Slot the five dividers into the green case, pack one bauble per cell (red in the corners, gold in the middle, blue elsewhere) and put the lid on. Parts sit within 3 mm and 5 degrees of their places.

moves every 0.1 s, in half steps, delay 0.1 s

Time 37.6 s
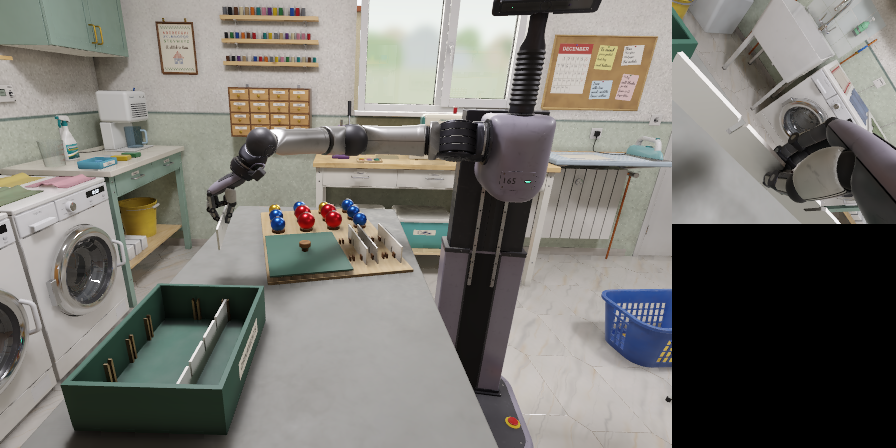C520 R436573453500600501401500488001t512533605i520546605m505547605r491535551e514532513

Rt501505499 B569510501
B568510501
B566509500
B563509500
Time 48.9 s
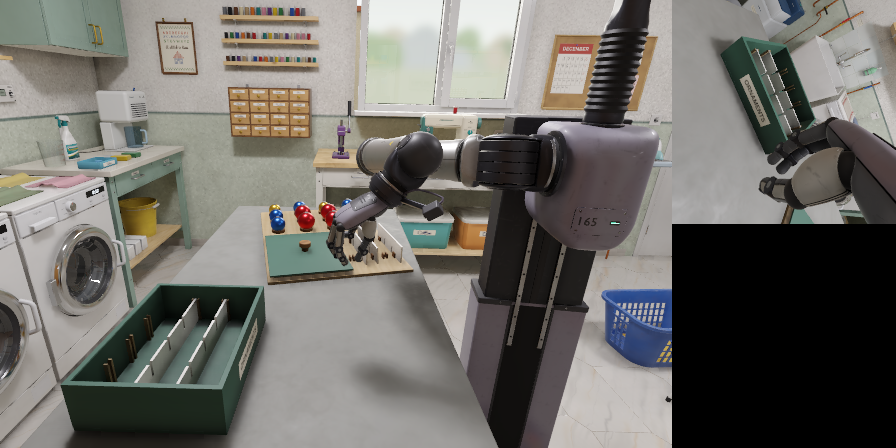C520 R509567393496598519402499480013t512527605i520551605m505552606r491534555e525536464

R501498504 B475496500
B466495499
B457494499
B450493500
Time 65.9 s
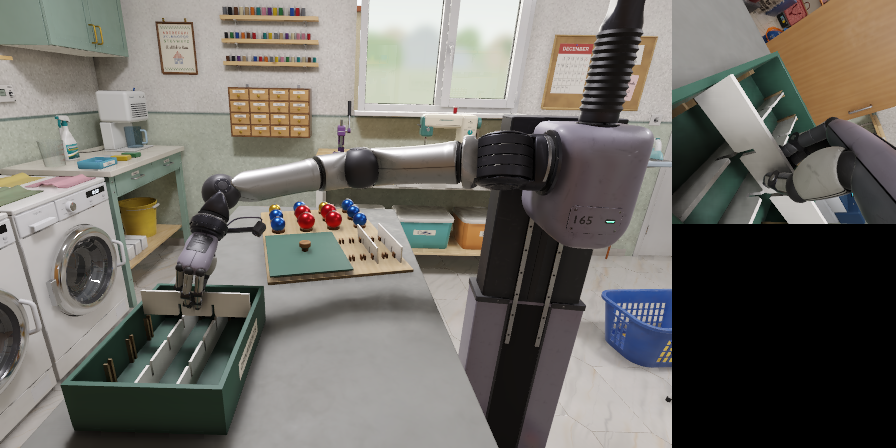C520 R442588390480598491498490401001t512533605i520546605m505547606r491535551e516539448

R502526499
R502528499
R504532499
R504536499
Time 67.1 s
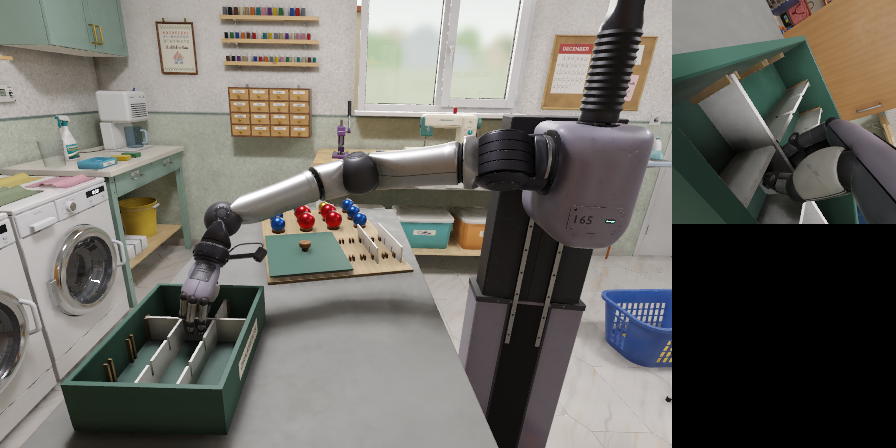C520 R442601390480598491498490400001t512532605i520546605m505546605r491535551e515541444

hold
Rt501503499i500499500m500499499
Rt500499500i500499500m500499500
Rt500498500i500502500m500502500
Rt500497500i500503500m500503500
Rt500497500i500505500m500505500
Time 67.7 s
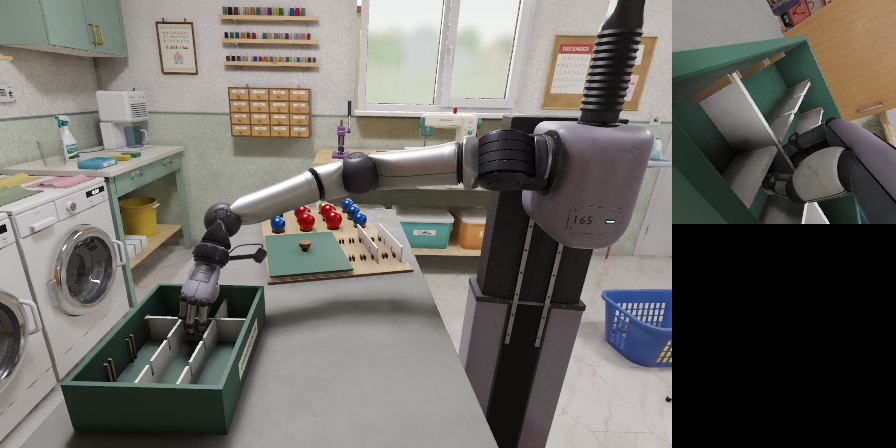C520 R442601390480598491498490400004t512530605i520546605m505547605r491535551e515541443

Rt500496500m500505500r500500501
Rt501497500i500503500m500503500r500499503
Rt501499500
Rr500499503
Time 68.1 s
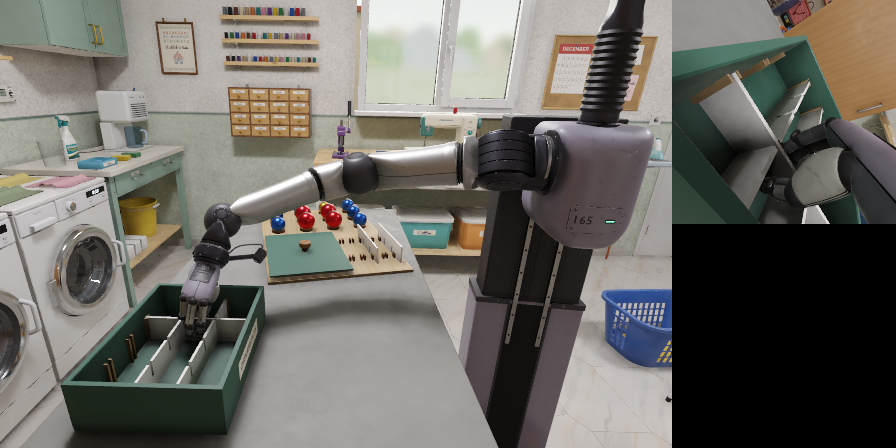C520 R442601389480598491498490400012t512527605i520551605m505552605r491534553e515541443

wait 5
R504496500
hold
hold
hold
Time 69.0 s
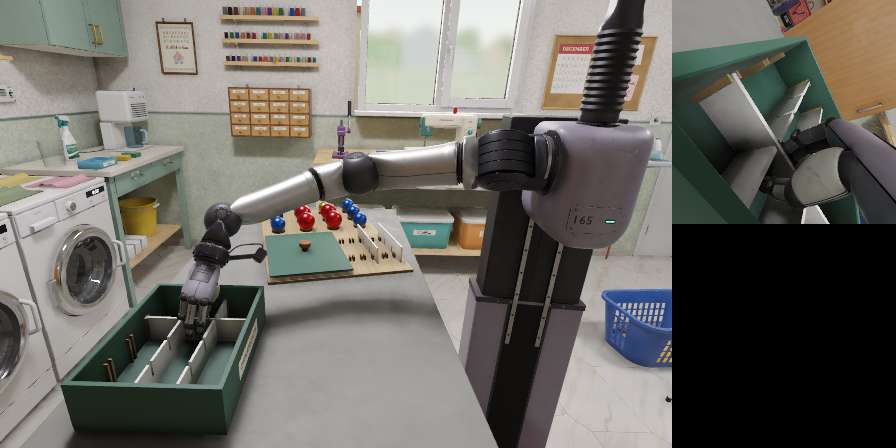C520 R442601390480598491498490400012t512527605i520551605m505552605r491534555e515541444

hold
R502486499
R502474499
R504460500
R504448500
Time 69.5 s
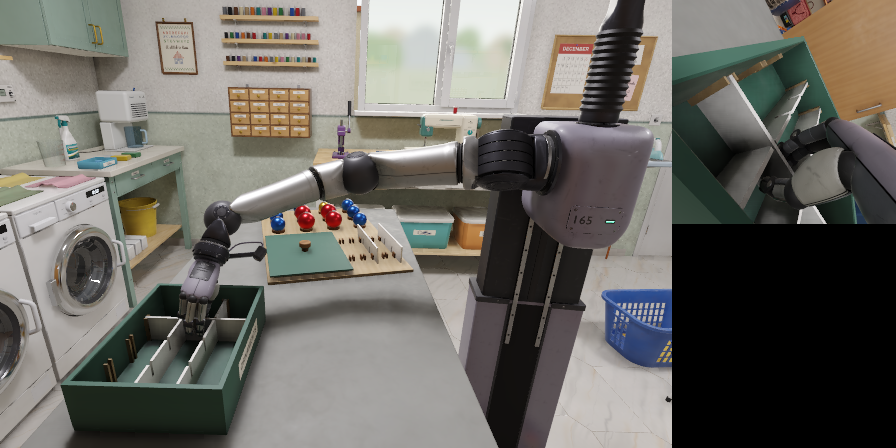C520 R442600390480598491498490400012t512527605i520551605m505552605r491534555e515541444

R504422500
R506402500500498500500
R521402499500490500500
R537418497500480500500
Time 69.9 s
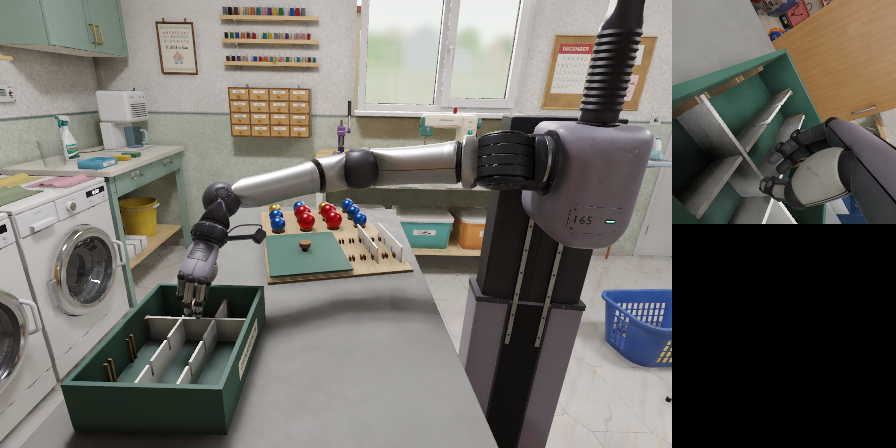C520 R442589390480598491499490400012t512527605i520551605m505552605r491534555e516539447

R554446497500468500500
R564470495500458500500
R573488494500454500500
R576498493500450500500
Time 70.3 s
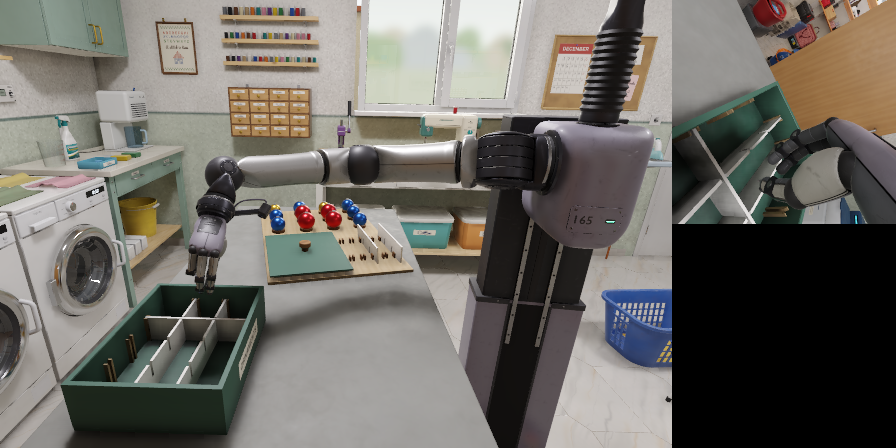C520 R449579389482598488513490401012t512527605i520551605m505552605r491534555e517538451

R579502494500450500500
R579504494500450500500
R579504494500450500500
R579504494499450498500
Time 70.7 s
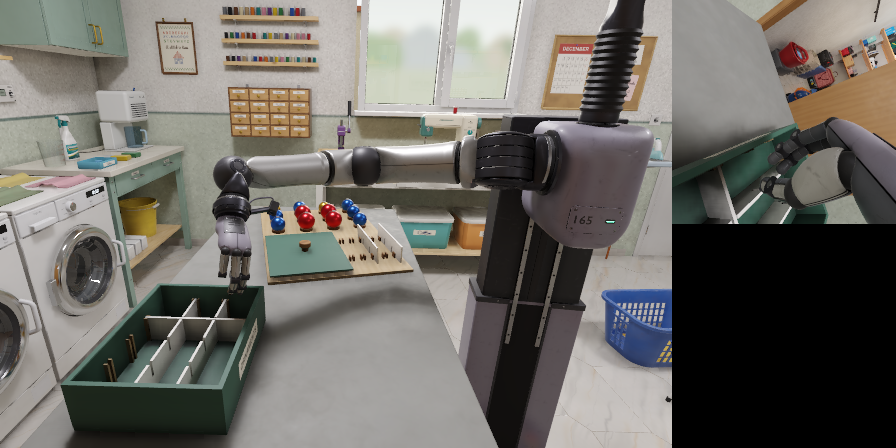C520 R462579388485598483540490409012t512527605i520551605m505552605r491534555e518539455

R578502492499450498500
R578502492499450498500
R578502492500450500500e503512503
R579504494500450500500e503510503
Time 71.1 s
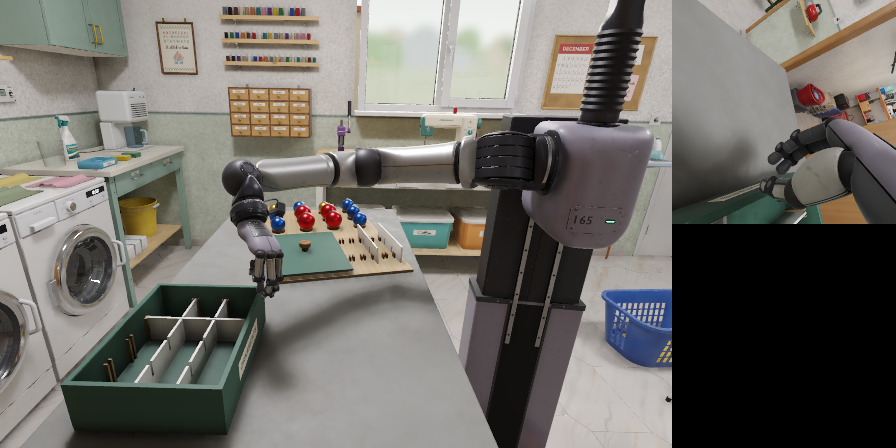C520 R474580387491597480563490423012t512527605i520551605m505552605r491534555e519540457

R578504492500450500500
R578504492499450498500
R576504493499450498500
R576504493500452500500
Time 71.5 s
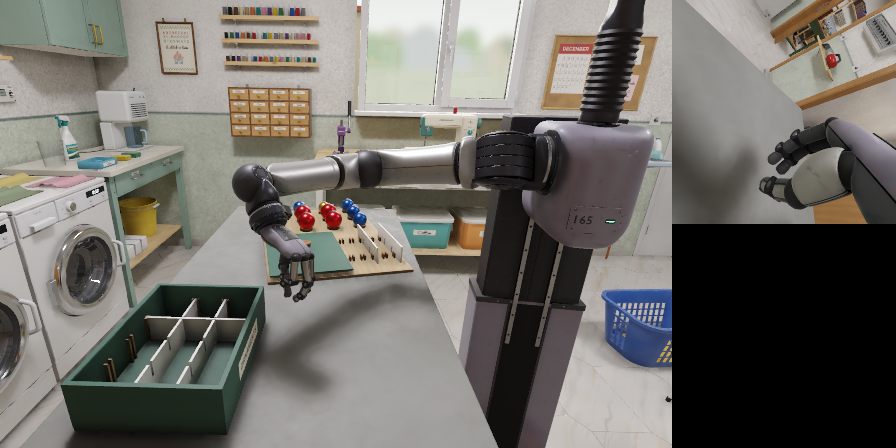C520 R487580386497597478582490444012t512527605i520551605m505552605r491534555e520542457

R578504492500452500500
R578502492500450500500
R578502492500450500500
R578502492500450500500
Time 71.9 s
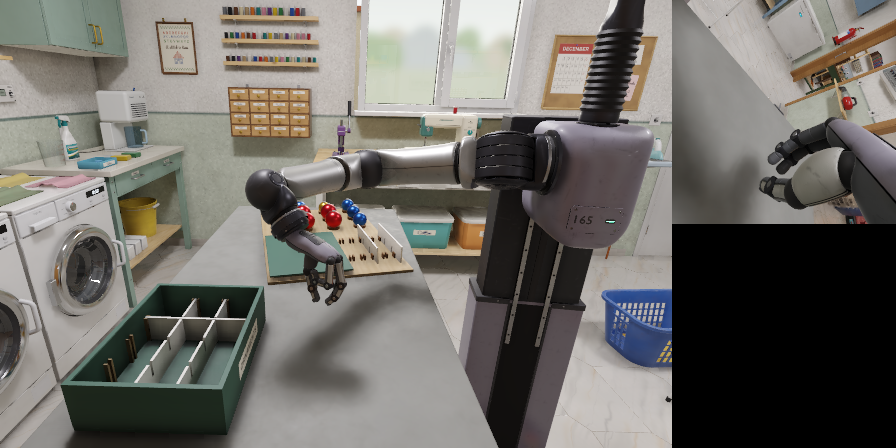C520 R499581385503597477594490468012t512527605i520551605m505552605r491534555e520541457

R578504492499450498500
R578504492499452498500
R576504493499452498500
R573502494500454500500
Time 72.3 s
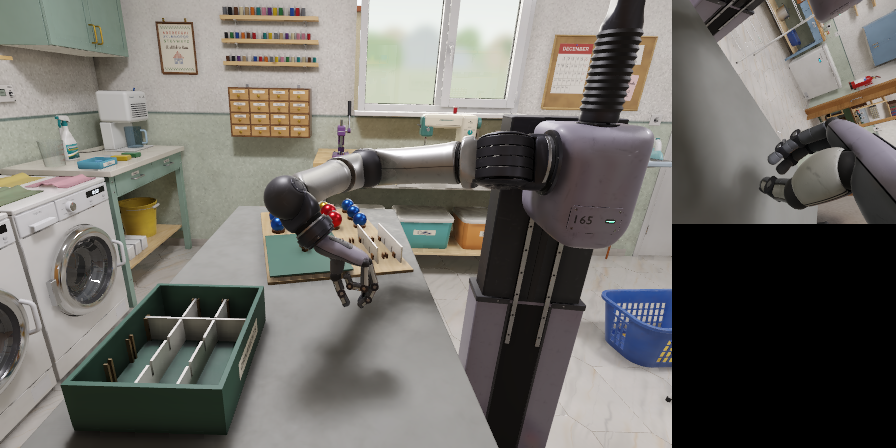C520 R512582383509597479599490496012t512527605i520551605m505552605r491534555e519541455

R560502494500462500500
R545502496500470500500
R529500498
R516500498
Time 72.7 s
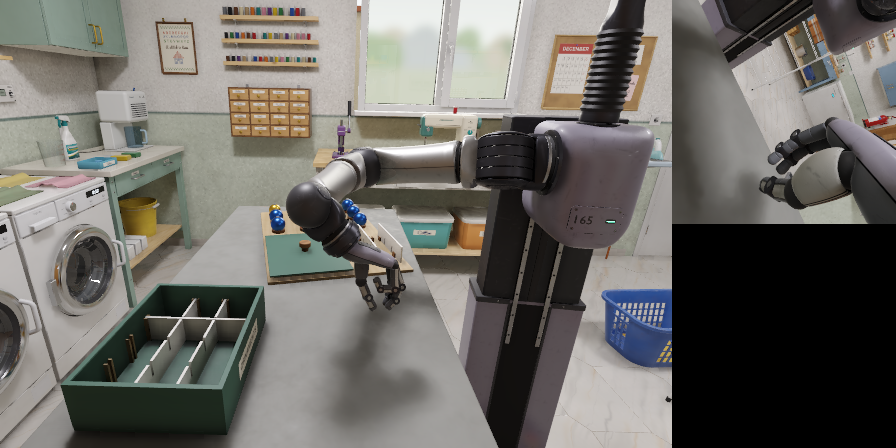C520 R522582383514597481598490518012t512527605i520551605m505552605r491534555e518540452

hold
hold
hold
hold
hold
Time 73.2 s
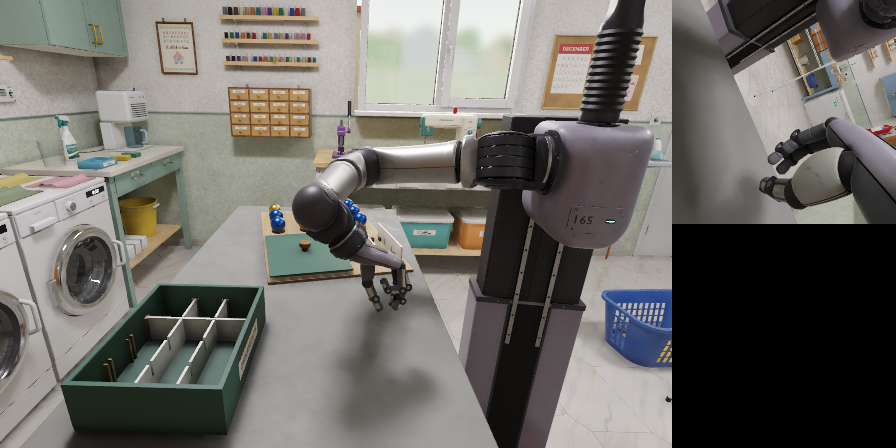C520 R524583382515597482597490522012t512527605i520551605m505552605r491534555e517540452

hold
R499500498
hold
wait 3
B498500500
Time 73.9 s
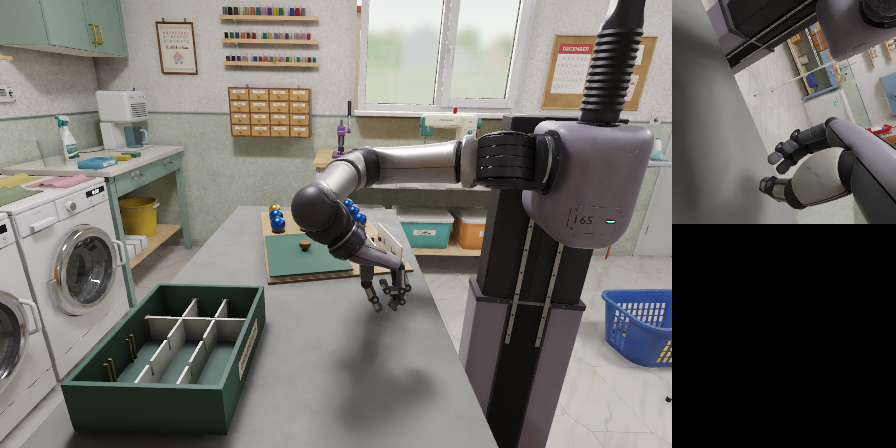C520 R523583382515597482597490522012t512527605i520551605m505552605r491534555e517539452

B492499500
B483497500
B473496500
B464495499
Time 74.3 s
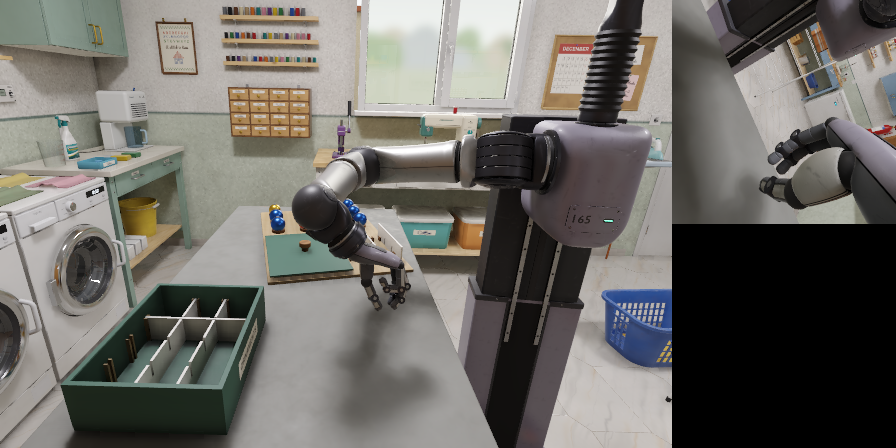C520 R523583385515597482597490522012t512527605i520551605m505552605r491534555e517539455

B457494499
B450493499
B444493499
B440492499
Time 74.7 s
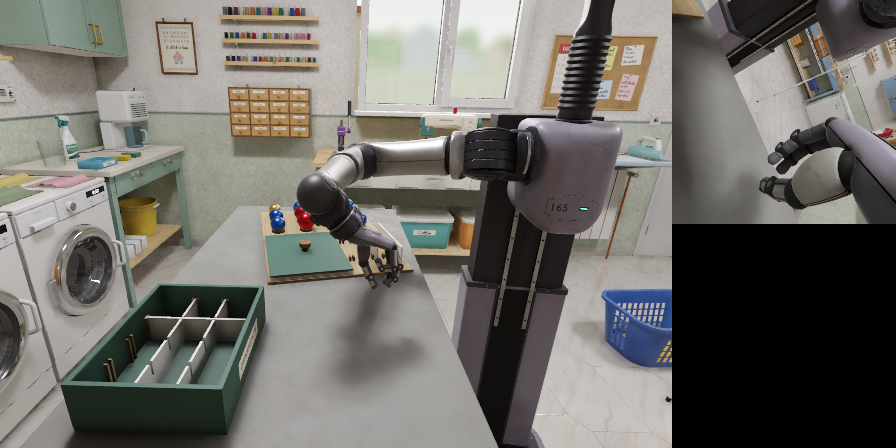C520 R523583405514597482597490522012t512527605i520551605m505552605r491534555e517539474

B436491499
B434491499
B433491500
B433490500
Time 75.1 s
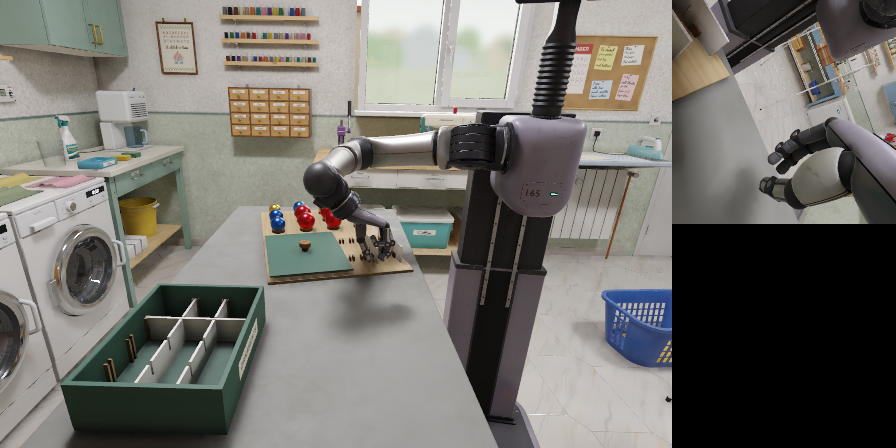C520 R524583433514597482597490521012t512527605i520551605m505552605r491534555e518539503

B434490499
B437491499
B441492499
B446493499
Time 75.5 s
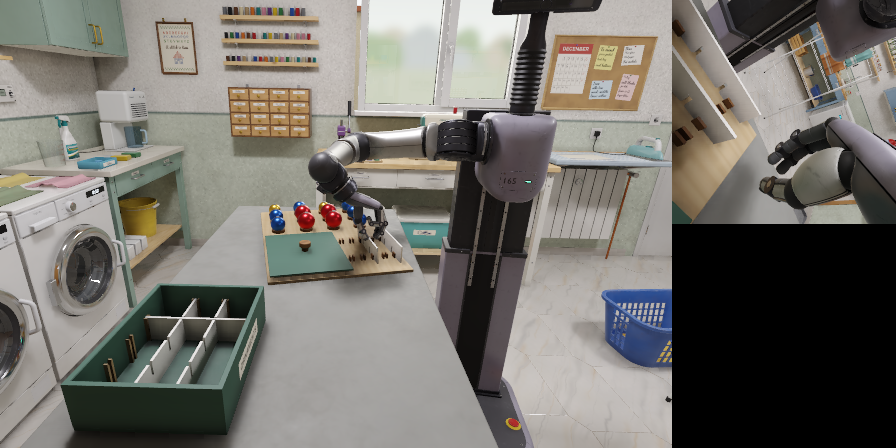C520 R524583463514597481597490521012t512527605i520551605m505552605r491534555e519539532

B452494499
B459495499
B467495500
B475496500
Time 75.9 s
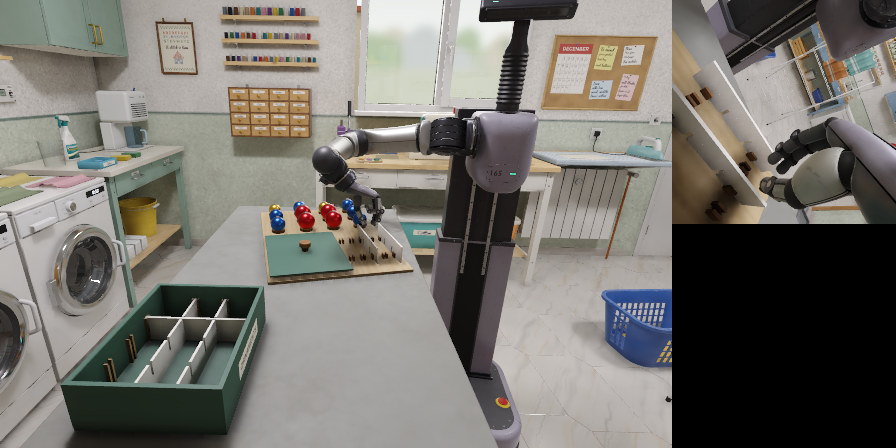C520 R525583486514597481597490521012t512527605i520551605m505552605r491534555e519539555

B484498500
hold
hold
hold
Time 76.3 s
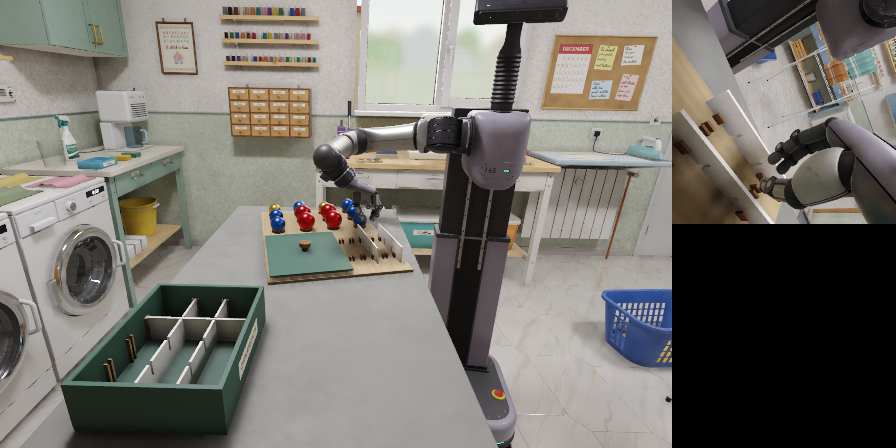C520 R525583493514597481597490521012t512527605i520551605m505552605r491534555e519539562

hold
hold
hold
hold
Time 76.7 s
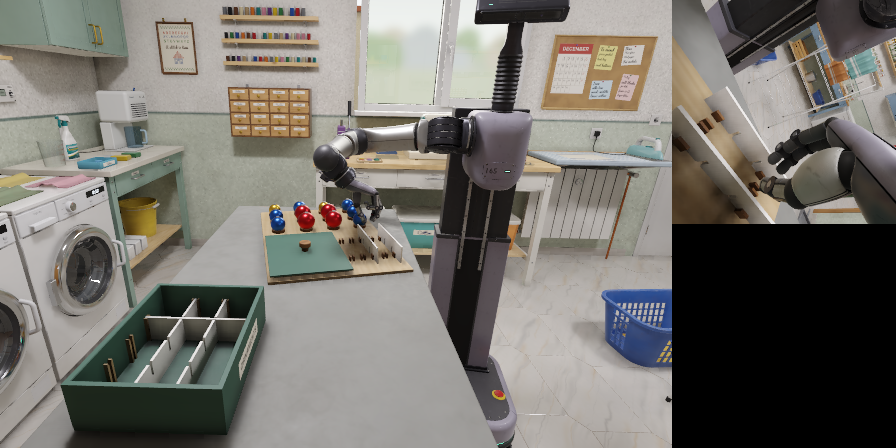C520 R525583493514597482597490521012t512527605i520551605m505552605r491534555e519539562

hold
R499516498
R497534499
R498548501500498500500
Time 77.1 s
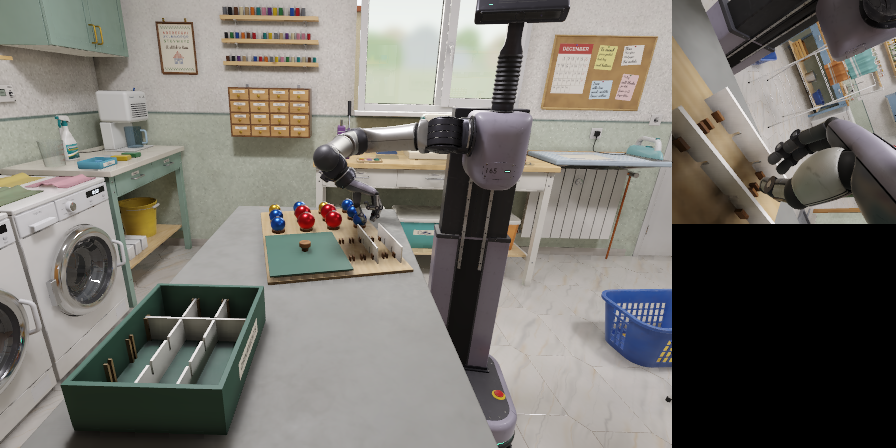C520 R525583492514597482597490521012t512527605i520551605m505552605r491534555e519539562

R500552500
R502550499
R504546499t500506500i500496500m500496500
R504538500501500502500t500507500m500495500
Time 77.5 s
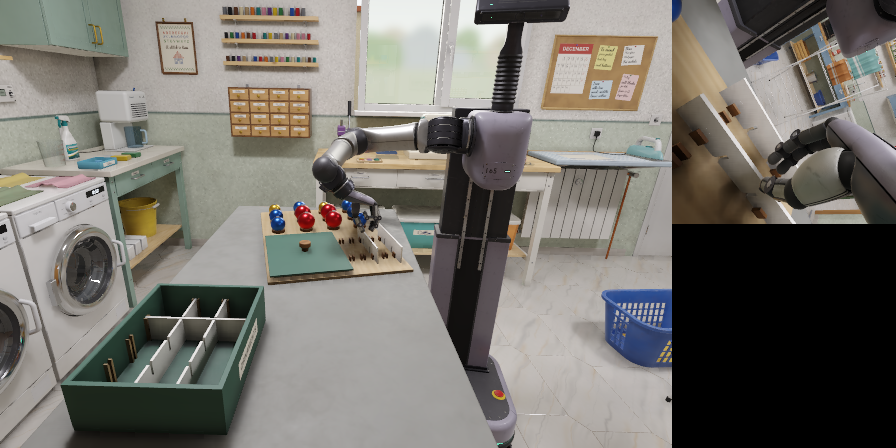C520 R524591492515597482597489522012t512527605i520551605m505552605r491534555e519539561

R504530500i500495500m500495500
R504522500t500506499i500495500m500495500
R504516500t500502499i500495500m500499500
R502512499t501504499i500499500m500498499
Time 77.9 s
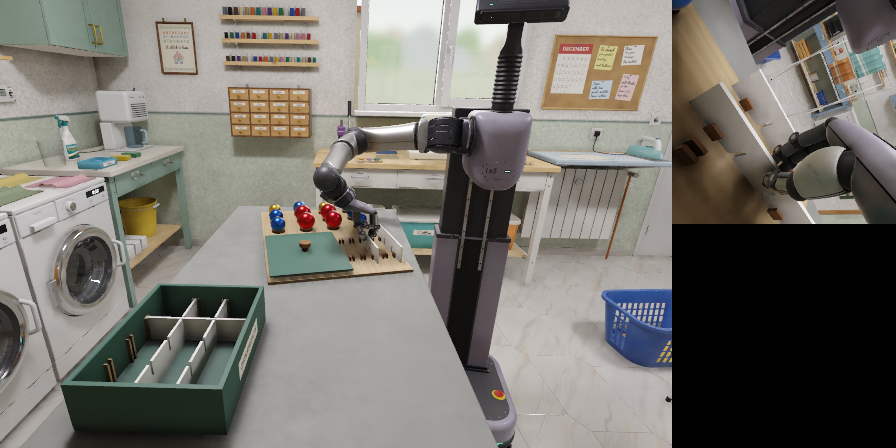C520 R525597493514597482597490522002t512533605i520547606m505547606r491534555e519539560

R502510499t501507498i499499499m500498498r500500499
R502510499r500500498
R504510499t501506498i499498499
Rr500500498
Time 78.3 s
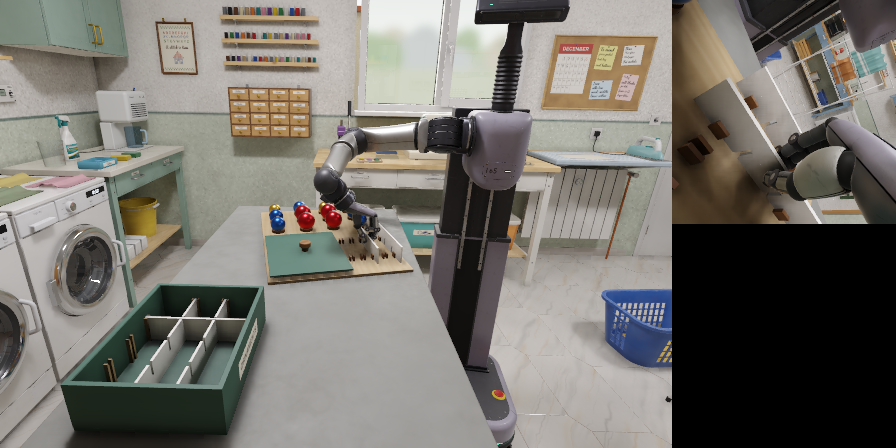C520 R525599493514597482597490522001t512534605i520547606m506547605r491534554e518539560

R502506499
hold
R502502499t501504499r500501498
hold
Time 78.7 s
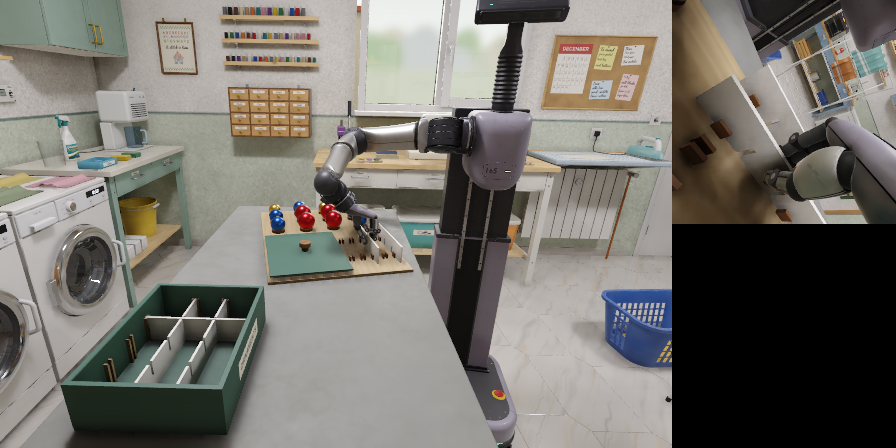C520 R525600493514597482597490522000t512534604i520547606m506547605r491534552e518539559

hold
hold
R502488499
R502474499
R502458499
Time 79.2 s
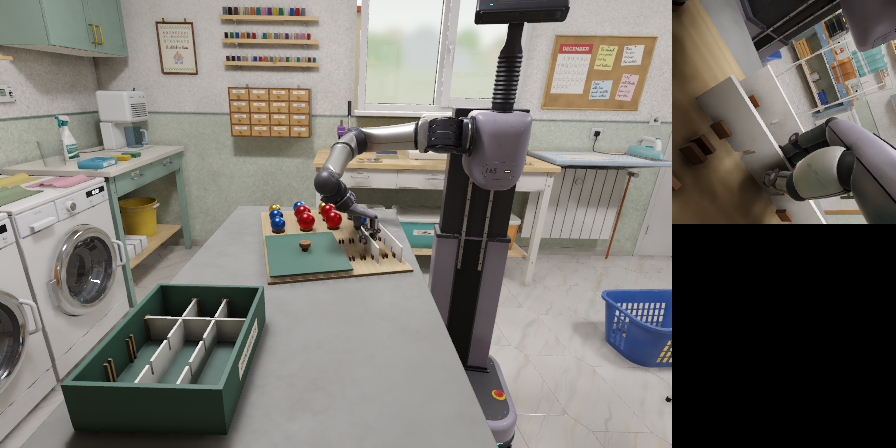C520 R525599493514597482597490522001t513533605i520547606m506547605r491535551e518539560

R502448499
R502448499
R502454499
R502468499
